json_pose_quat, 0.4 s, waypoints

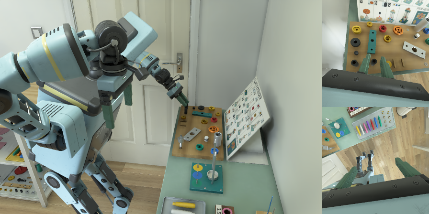R 328 -281 509, 0 0 -100, 0 -100 0, 110. L 345 503 96, 70 -9 -71, -12 -99 1, 29. Base. Camera 633 -846 904, -27 81 -52, 95 30 -2
{"right": {"position": [0.328, -0.281, 0.509], "rotation": [0.001, -1.000, -0.001, 0.000], "gripper": 0.110}, "left": {"position": [0.345, 0.503, 0.096], "rotation": [0.026, 0.923, -0.055, 0.380], "gripper": 0.029}, "base": [0.000, 0.000, 0.000]}

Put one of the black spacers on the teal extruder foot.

{"left": {"position": [0.347, 0.502, 0.062]}}
